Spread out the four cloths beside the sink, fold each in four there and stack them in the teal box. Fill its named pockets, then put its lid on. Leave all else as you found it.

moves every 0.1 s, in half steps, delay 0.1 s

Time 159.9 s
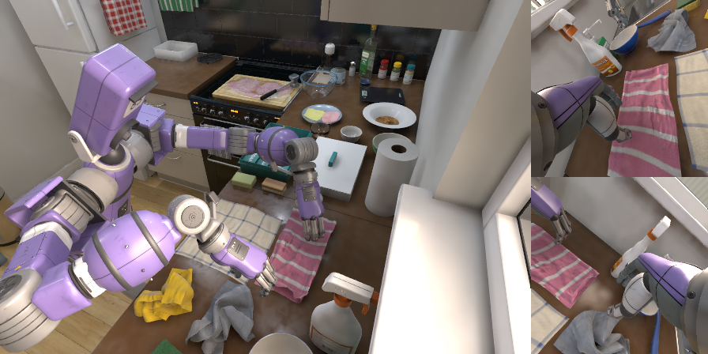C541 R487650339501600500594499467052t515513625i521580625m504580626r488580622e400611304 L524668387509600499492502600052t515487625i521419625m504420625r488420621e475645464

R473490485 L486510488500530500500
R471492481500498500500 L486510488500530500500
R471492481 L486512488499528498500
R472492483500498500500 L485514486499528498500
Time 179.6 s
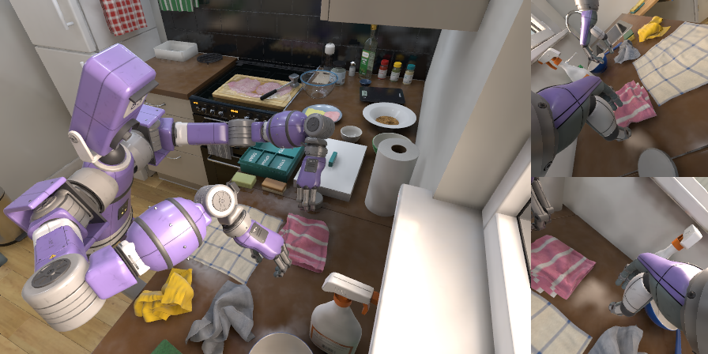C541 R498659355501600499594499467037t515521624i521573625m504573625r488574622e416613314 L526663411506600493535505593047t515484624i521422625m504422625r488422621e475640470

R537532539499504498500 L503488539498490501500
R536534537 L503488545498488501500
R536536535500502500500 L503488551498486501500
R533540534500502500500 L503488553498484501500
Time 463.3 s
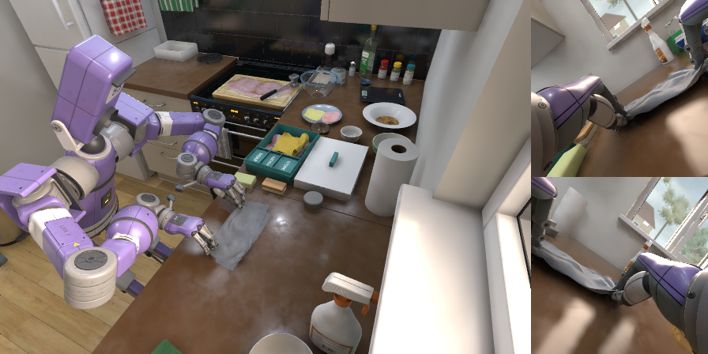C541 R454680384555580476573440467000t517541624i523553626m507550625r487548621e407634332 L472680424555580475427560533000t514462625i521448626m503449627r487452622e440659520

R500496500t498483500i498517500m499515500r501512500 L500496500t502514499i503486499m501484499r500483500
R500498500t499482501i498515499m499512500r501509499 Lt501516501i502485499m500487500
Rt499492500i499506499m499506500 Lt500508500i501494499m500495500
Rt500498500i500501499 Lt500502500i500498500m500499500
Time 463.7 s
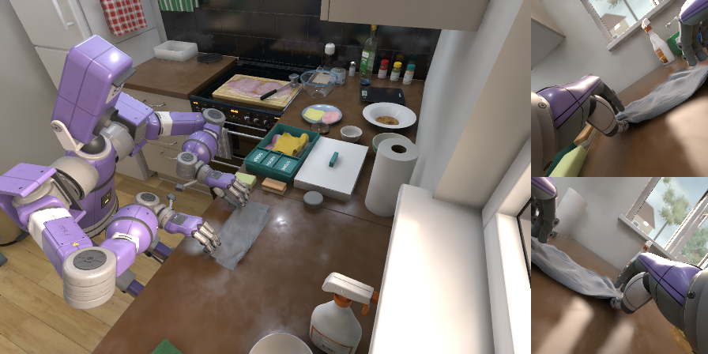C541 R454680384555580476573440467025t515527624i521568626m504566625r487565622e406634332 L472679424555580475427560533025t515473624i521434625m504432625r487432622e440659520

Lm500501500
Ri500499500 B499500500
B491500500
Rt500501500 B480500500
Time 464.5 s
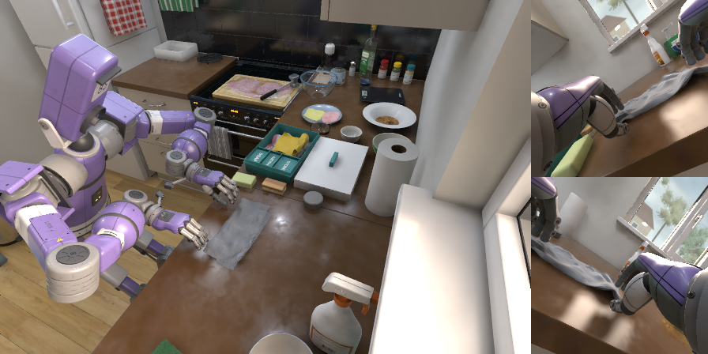C541 R444679387555580476573440467028t515525624i521569625m504569625r487569621e398634335 L461679427555580475428561533029t515475624i521431625m504431625r487431622e431659522

hold
hold
hold
hold
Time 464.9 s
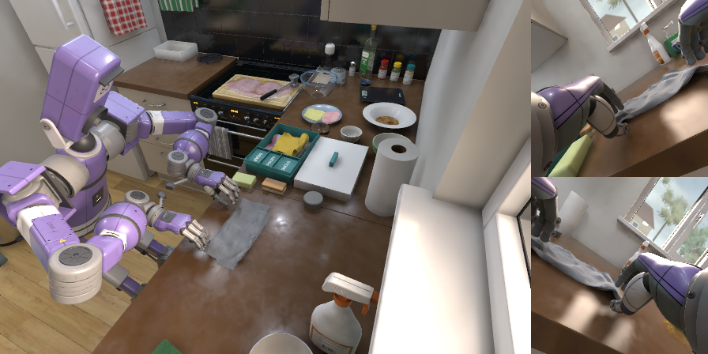C541 R446680386555580476573440467028t515525624i521569625m504569625r487569621e398634335 L463679427555580475427560533029t515475624i521431625m504431625r487431622e431659522

hold
hold
hold
R502494502 L504494501t500503500i500497500m500497500r500496500
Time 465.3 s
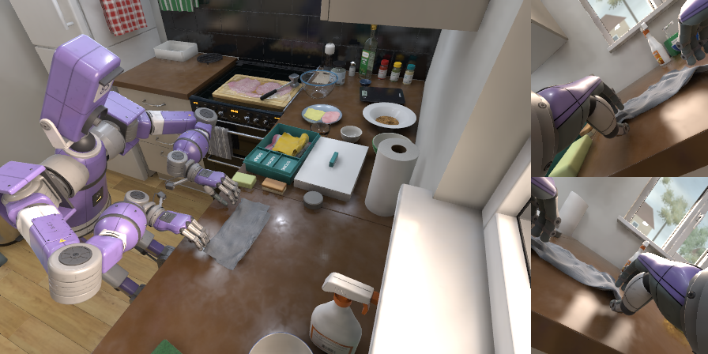C541 R446680386555580476573440467028t515525624i521569625m504569625r487569621e398634335 L463679427555580475427560533029t515475624i521431625m504431625r487431622e431659522

R507486503500500502500 L508486503500500502500t500509500i500491500m500491500r500491500
R510476503501500506500 L510476503503500506500i500491500m500491500r500491500
R512468498503500508500 L514468498505500507500
R513458494506500511500 L516460496506498511500
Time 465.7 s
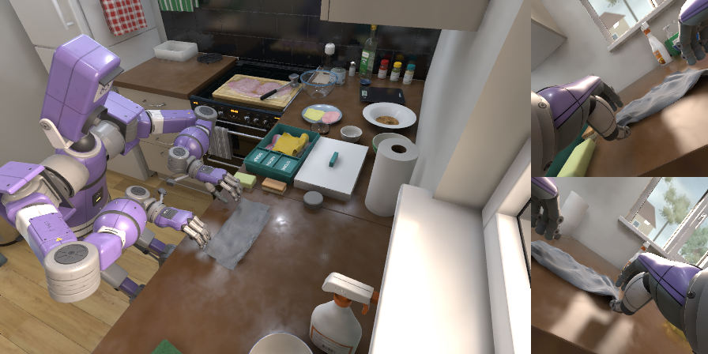C541 R447676387553582476574442467028t515525624i521569625m504569625r487569621e398632334 L465676427552582476426558534045t515483624i521423625m504423625r487423622e432657523

R515454494509500517500e480460487 L517456493509498517500
R515460492509500517500 L515462492509502517500
R514470488506498515500 L513474490508506515500
R515478480504498514500 L512480488508510513500
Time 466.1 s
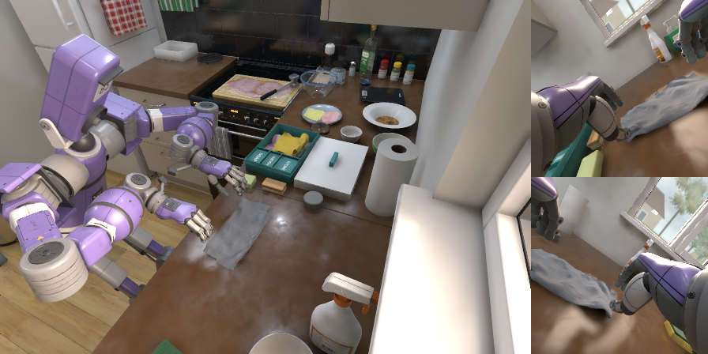C541 R450668385543588481580453464028t515525624i521569625m504569625r487569621e393625331 L468668426543588481420547537047t515484624i521422625m504422625r487421622e436650519

R514480474504496512500 L514482486508516513500
R511484466503494510500 L512486484510522513500
R509484462505494509500 L512486482510526511500
R510486458505494509500 L511488480508528511500e503476504
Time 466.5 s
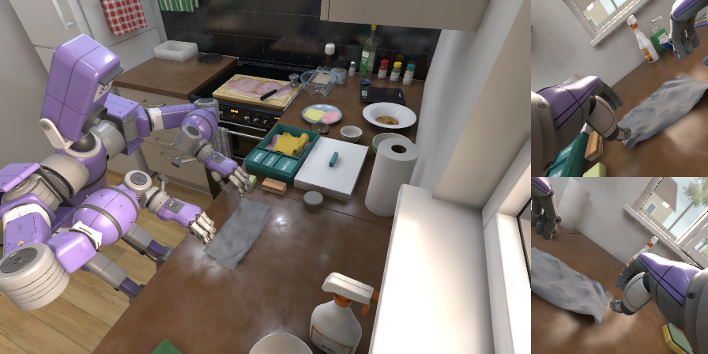C541 R452664379536592484585461465028t515525624i521569625m504569625r487569621e387622326 L470665423532593482422536551047t515484624i521422625m504422625r487421622e437645518

R510488458503492510500 L511490480508532511500
R510490456503494508500 L509492480507534509500
R508490458503494508500e459492480 L507492479507534507500
R508490460503494508500 L507494479507534507500
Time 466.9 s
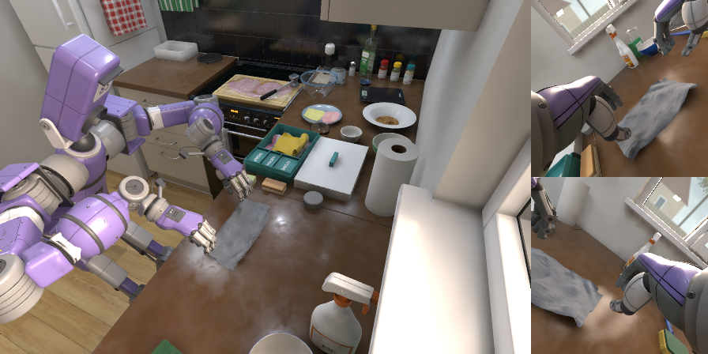C541 R454661370530595489589468468028t515525624i521569625m504569625r487569621e377622320 L472663418520596482434527570047t515484624i521422625m504422625r487421622e438641518

R509490462503494508500 L507496481507534507500
R507492467503494508500 L507498481505532505500
R508492473503496508500 L505498481504530501500
R508492475503496506500 L504500483506530501500
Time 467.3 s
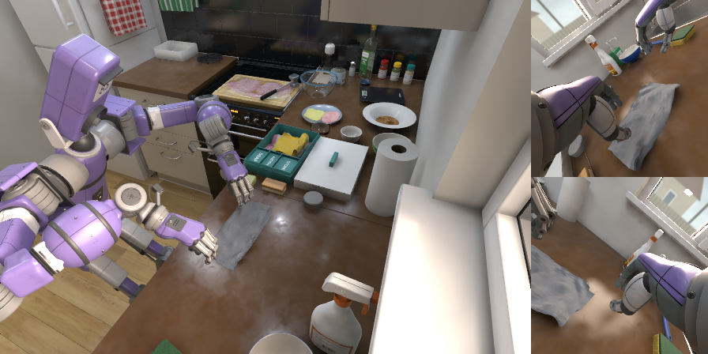C541 R456660363525597492592474472028t515525624i521569625m504569625r487569621e370621317 L473662414511598482452521585047t515484624i521422625m504422625r487421622e440639514

R509492477503496506500 L504500483506530501500
R509492478501496506500 L504500483506528501500
R509492478501496506500 L504500483506528501500
R507492479503498506500 L504500483506528499500
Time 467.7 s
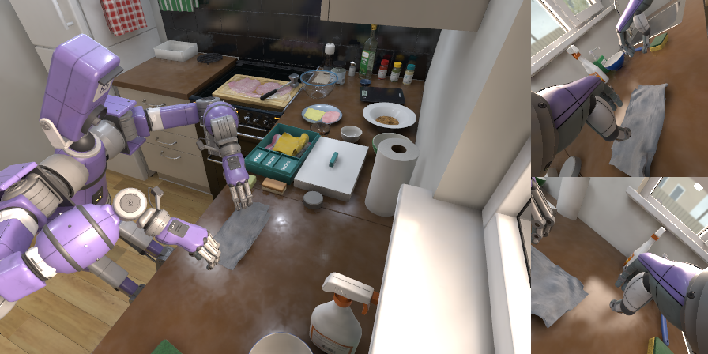C541 R458658358520598495594479475028t515525624i521569625m504569625r487569621e368621316 L473662410507599485472516595047t515484624i521422625m504422625r487421622e442639509

R507492481503498506500 L503502481506528499500
R507492481501496506500 L503502481506528501500
R509494480501496506500 L504502483506528501500
R508494483501498506500 L502504484506528499500e509490466
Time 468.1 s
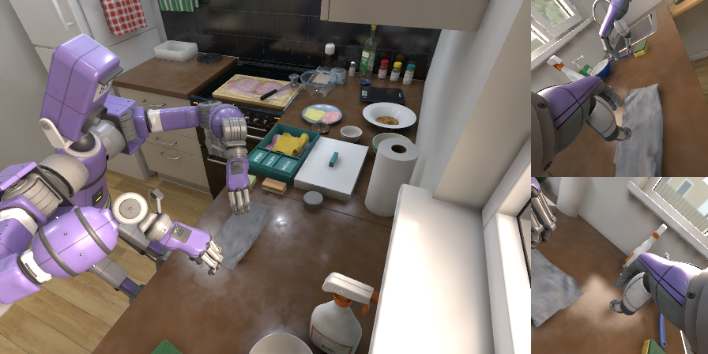C541 R459656354516599496596484477028t515525624i521569625m504569625r487569621e367621316 L474662406504599488493512599047t515484624i521422625m504422625r487421622e444639502

R508494485501498506500 L502504484506528499500e510488460
R508494485501498506500 L502504484508528499500
R508496485501498504500 L501504482508528499500
R506498487501498504500 L500506484506528501500
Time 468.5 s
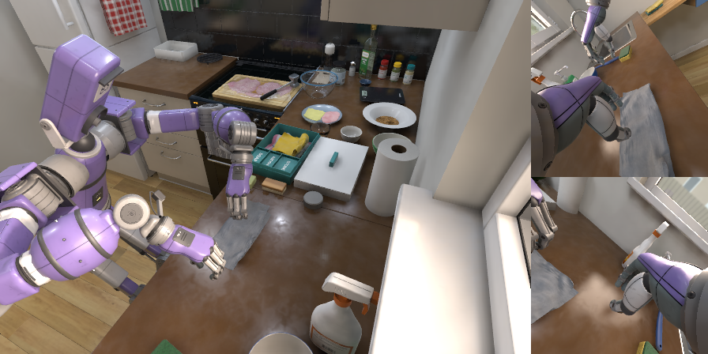C541 R461655350511599497597488478028t515525624i521569625m504569625r487569621e368620316 L474663403502600493514507599047t515484624i521422625m504422625r487421622e446638493

R505498489501498504500 L500506486506526501500
R505498493 L500506488506520499500
R503498495500498502500 L499504490504516499500
R501498496 L499504494504512499500
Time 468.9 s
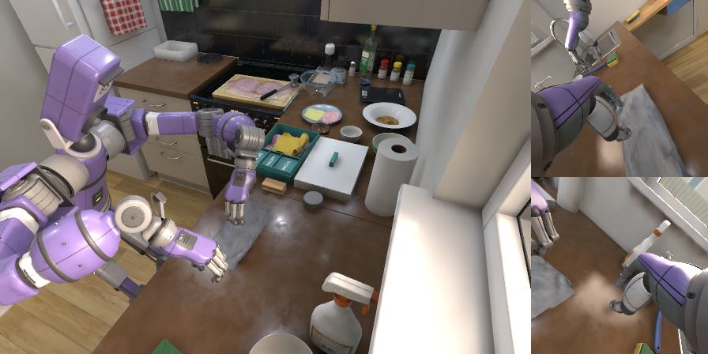C541 R462655348509600498597490479028t515525624i521569625m504569625r487569621e368620317 L474664400501600497532503595047t515484624i521422625m504422625r487421622e447637484

R501500496 L499504496502510500500
R502500498 L500502498
hold
hold
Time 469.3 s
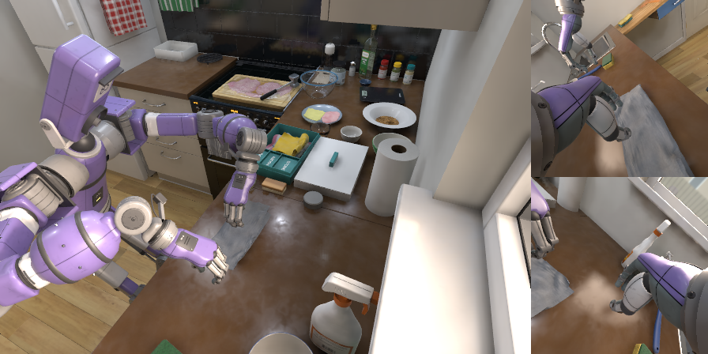C541 R462654347509600498598491480028t515525624i521569625m504569625r487569621e368620317 L474665399501600498537502593047t515484624i521422625m504422625r487421622e447637481

hold
L500506500
L498512500
L494520499
L492526499500502500500
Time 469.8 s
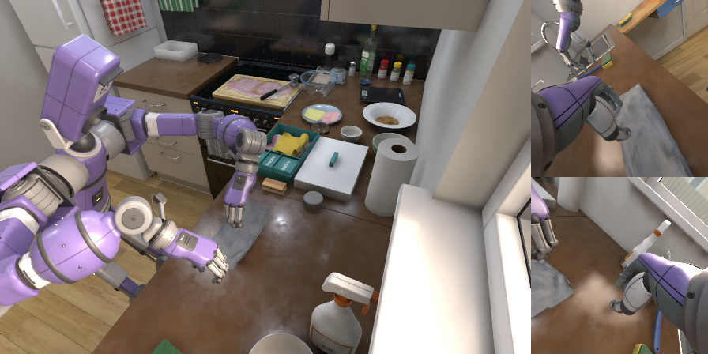C541 R462654348509600498598491480028t515525624i521569625m504569625r487569621e368620317 L474667399501600498537502593047t515484624i521422625m504422625r487421622e447637481

L492532499
L492536499502502500500
L494536499
L496536501
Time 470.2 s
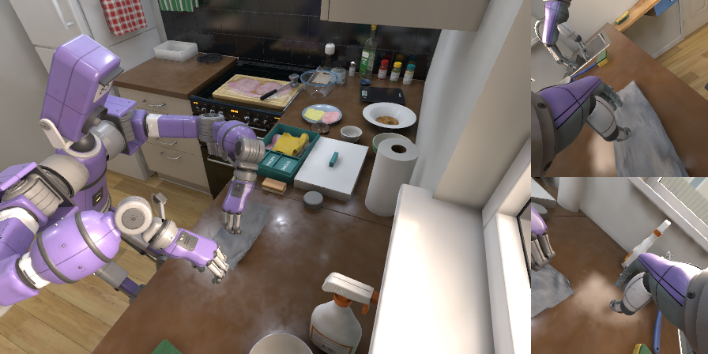C541 R462654348509600498598491480028t515525624i521569625m504569625r487569621e368620317 L472674399501600499538501592047t515484624i521422625m504422625r487421622e447641482

L498536500
L498534500e497512508
L500528500
L500520500
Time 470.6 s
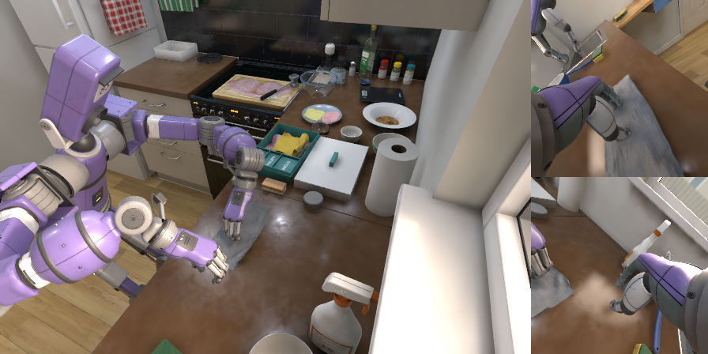C541 R462654348509600498598491480028t515525624i521569625m504569625r487569621e368620317 L471681399501600499538501592047t515484624i521422625m504422625r487421622e447645483

L500516500
L500512500
hold
L500506500
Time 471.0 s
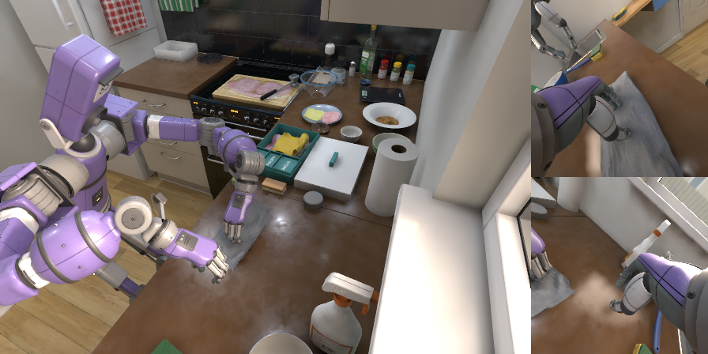C541 R462654348509600498598491480028t515525624i521569625m504569625r487569621e368620317 L471684399501600499538501592047t515484624i521422625m504422625r487421622e447646483

hold
L500506500500500500500t500501500
Lt500497500i500502500m500502500r500503500
Lt500495500i500504500m500505500r500505500
Li500504500r500505500
Li500505500m500505500r500505500
Lt500496500i500504500m500505500r500505500
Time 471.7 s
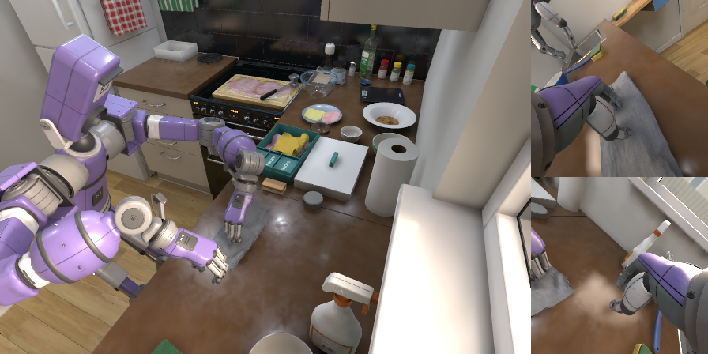C541 R462654348509600498598491480028t515525624i521569625m504569625r487569621e368620317 L471684399501600498538501592042t515482624i521425625m504426625r487426622e447646483

Li500504500r500505500
Lt500496500i500504500m500505500r500505500
Lt500496500i500504500m500505500r500505500
Lt500496500i500504500r500505500
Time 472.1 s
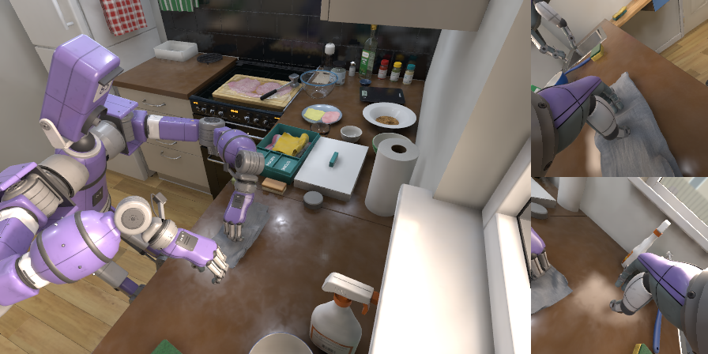C541 R462654348509600498598491480028t515525624i521569625m504569625r487569621e368620317 L471684399501600498538501592035t515480624i521429625m504431625r487432622e447646483

Lt500496500i500504500m500505500r500506500
Lt500496500i500504500m500505500r500506500
Lt500495500i500505500m500505500r500506500
Lt500495500i500505500m500505500r500506500
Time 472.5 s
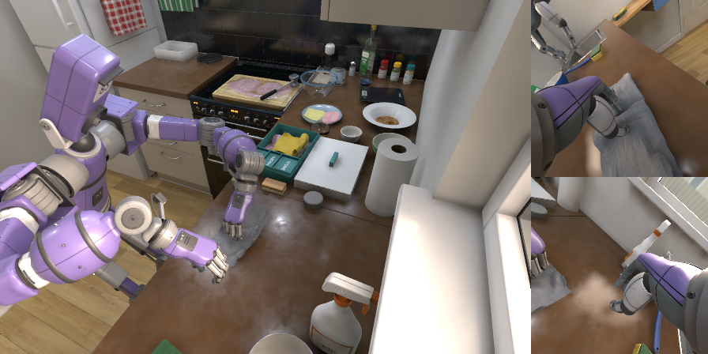C541 R462654348509600498598491480028t515525624i521569625m504569625r487569621e368620317 L471684399501600498538501592027t515477624i521434625m504437625r487439622e447646483

Lt500495500i500505500m500505500r500506500
Lt500495500i500505500m500505500r500506500
Lt501495500i500505500m500505500r501506500
Lt501494500i500505500m500505500r501506500
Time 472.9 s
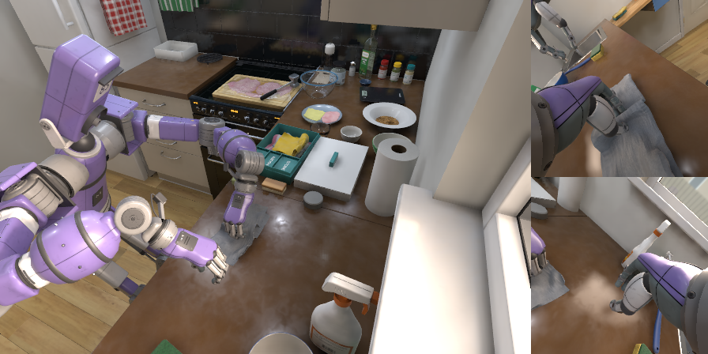C541 R462654348509600498598491480028t515525624i521569625m504569625r487569621e368620317 L471684399501600498538501592017t514473624i521439625m504443625r487446622e447646483

Lt501494500i500505500m500505500r500505499
Lt500494500i500505500m500505500
Lt500494500i500506500m500506500
Lt500493500i500506500r500501500
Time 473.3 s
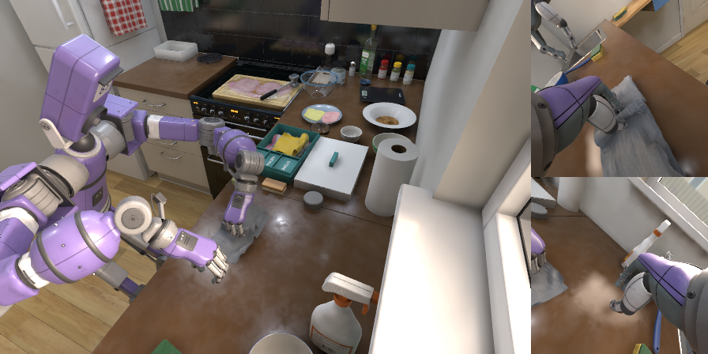C541 R462654348509600498598491480028t515525624i521569625m504569625r487569621e368620317 L471683399501600498538501592007t515468625i521445626m504448626r487452621e447646483

Lt500492499i500507498
Lt501489497i499507498m500504498
Lt503473490i498514494m501509495
Lt506460481i497521490m502513493
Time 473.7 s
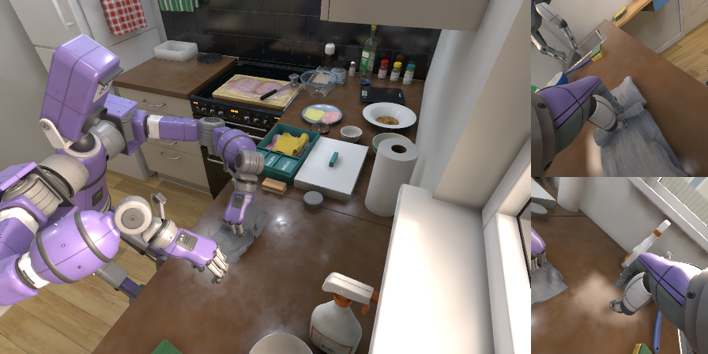C541 R462654348509600498598491480028t515525624i521569625m504569625r487569621e368620317 L471683399501600498538501592001t514467626i521450625m504451626r487453621e447646483

Lt507458478i498524488m502514492
hold
hold
hold
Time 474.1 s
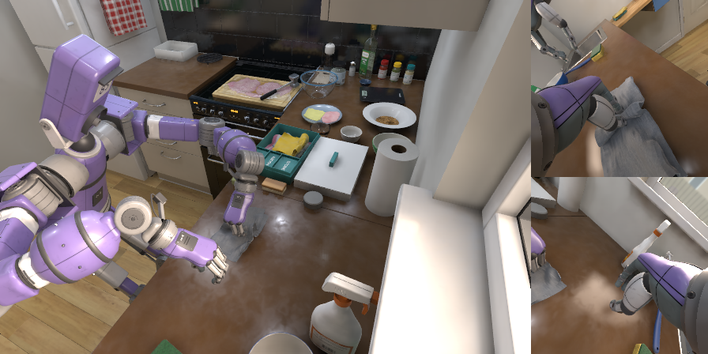C541 R462654348509600498598491480028t515525624i521569625m504569625r487569621e368620317 L471683399501600498538501592000t515463625i521450625m503452626r487453621e447646483

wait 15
L500502502
L500494502
L500484502
L500474500
L500466498
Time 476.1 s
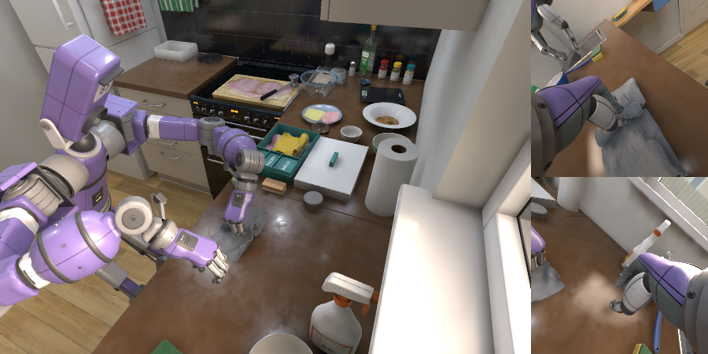C541 R462654348509600498598491480028t515525624i521569625m504569625r487569621e368620317 L471682399501600499538501592000t515463625i521450626m503452626r487453621e447646483

L500462498498500500500
L500460498
L499462496
L497462494498500500500
